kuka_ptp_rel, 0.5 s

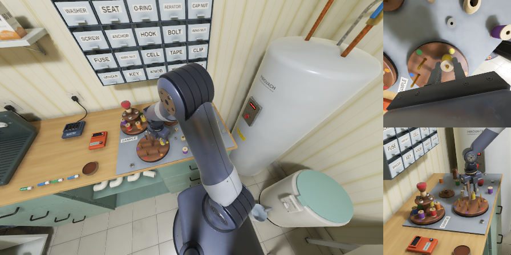R joints -30 39 90 0 49 72, 456 228 72, 1 0 -100, -67 -74 -1, 29. Torso joints 560. Base. Camera 22 145 700, 61 -13 -78, -20 -98 1

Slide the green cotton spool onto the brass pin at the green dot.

PTP_REL {A1 0.10, A2 -0.41, A3 -0.30, A4 -0.03, A5 0.88, A6 -0.08}
GRIP(41.7)
